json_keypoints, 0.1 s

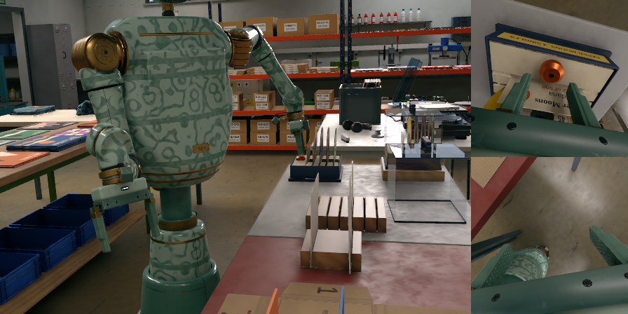R 374 -377 131, 30 0 -96, 0 -100 0, 110. L -57 657 105, 12 8 -99, -57 82 0, 52. Base. Camera 1324 -907 524, -74 65 -21, 67 75 -4
{"right": {"points": [338.6, -376.7, 246.0, 374.1, -311.6, 131.5, 374.2, -441.6, 131.4]}, "left": {"points": [-71.8, 647.0, 223.4, -77.4, 686.4, 104.6, -36.3, 627.4, 104.9]}, "base": [0.0, 0.0, 0.000]}

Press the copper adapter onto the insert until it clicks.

{"right": {"points": [338.8, -376.6, 246.0, 374.2, -311.5, 131.4, 374.3, -441.5, 131.3]}, "left": {"points": [-72.2, 647.3, 222.9, -77.8, 686.7, 104.1, -36.7, 627.7, 104.4]}, "base": [-0.1, 0.2, 0.000]}
